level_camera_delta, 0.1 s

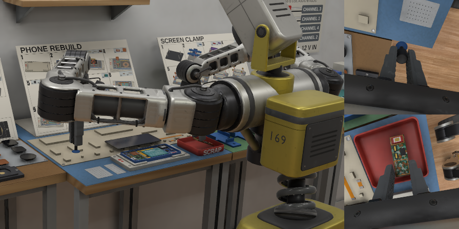R 113 552 1660, 21 97 14, 56 0 -83, 25. L -225 508 1433, 0 100 0, 60 0 -80, 16. Base. Camera 602, 2 28 96, 100 -6 0

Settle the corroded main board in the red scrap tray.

R491485513482513531494 L500500500500500500484 B500500500
